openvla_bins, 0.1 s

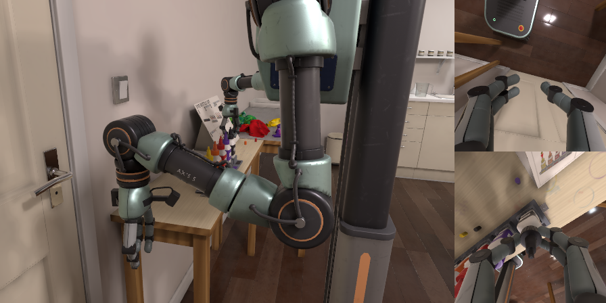R 13 -80 1566, -2 96 29, 74 -18 65, 25, tips 0 -22 145, 12 20 146, -12 20 146. L -174 198 648, -2 96 28, -3 28 -96, 34, tips 0 26 145, 12 -25 146, -12 -25 146. Base. Camera 513, 2 -96 -28

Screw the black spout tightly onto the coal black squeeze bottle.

128 128 128 127 157 137 19 128 128 128 128 128 128 128 128 128 128 128 128 128 128 128 69 128 128 128 128 128 128 128 128 128 128 128 128
